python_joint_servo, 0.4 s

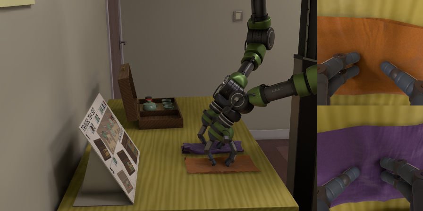R joints -39 -23 90 -44 -50 -100, 292 -122 17, 0 1 -100, -96 28 0, 31, tips 0 -25 145, 12 23 146, -12 23 146. L joints -41 -15 84 -28 -35 -137, 332 37 17, 0 0 -100, 96 -29 0, 31, tips 0 25 145, 12 -24 146, -12 -24 146. Torso joints 829. Base. Camera 907 1259 619, -26 -92 -27, -96 28 -3
right.servo_j([-0.684, -0.405, 1.563, -0.763, -0.867, -1.752])
right.gripper.move(0.031)
right.move_thumb(0.000, -0.025, 0.145)
right.move_index(0.012, 0.023, 0.146)
right.move_middle(-0.012, 0.023, 0.146)
left.servo_j([-0.724, -0.258, 1.458, -0.488, -0.605, -2.396])
left.gripper.move(0.031)
left.move_thumb(0.000, 0.025, 0.145)
left.move_index(0.012, -0.024, 0.146)
left.move_middle(-0.012, -0.024, 0.146)
torso.move(0.829)
base.move(0.000, 0.000, 0.000)

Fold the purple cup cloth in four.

right.servo_j([-0.683, -0.404, 1.555, -0.764, -0.864, -1.750])
right.gripper.move(0.021)
right.move_thumb(0.000, -0.019, 0.146)
right.move_index(0.012, 0.018, 0.147)
right.move_middle(-0.012, 0.018, 0.147)
left.servo_j([-0.723, -0.257, 1.449, -0.492, -0.600, -2.391])
left.gripper.move(0.018)
left.move_thumb(0.000, 0.017, 0.145)
left.move_index(0.012, -0.017, 0.146)
left.move_middle(-0.012, -0.017, 0.146)
